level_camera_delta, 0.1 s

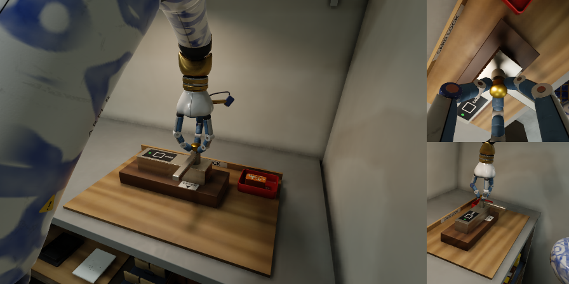R -38 262 528, 0 100 0, -18 0 -98, 19, tips 0 -17 145, 16 9 146, -15 9 146. Camera 411, 2 43 90, 100 -4 0

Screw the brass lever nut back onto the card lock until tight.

R500505500500500500485t500511495i484491491m515493492
